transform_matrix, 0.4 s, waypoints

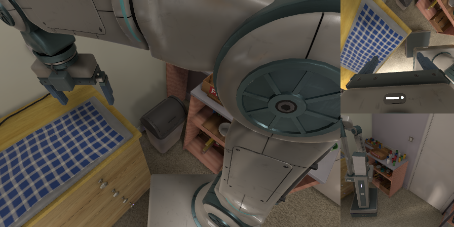R 274 363 358, 0 0 -100, 0 -100 0, 110. Base. Head 0 54. Camera -4 151 685, 58 0 -81, 0 -100 0
matrix: 1.000 0.000 -0.001 0.274 0.000 -1.000 -0.001 0.363 -0.001 0.001 -1.000 0.358; gripper: 0.110
base: 0.000 0.000 0.000
head: 0.000 0.950

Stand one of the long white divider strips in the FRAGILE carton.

matrix: 1.000 0.000 0.000 0.274 0.000 -1.000 0.000 0.363 0.000 0.000 -1.000 0.358
base: 0.046 -0.005 -0.236
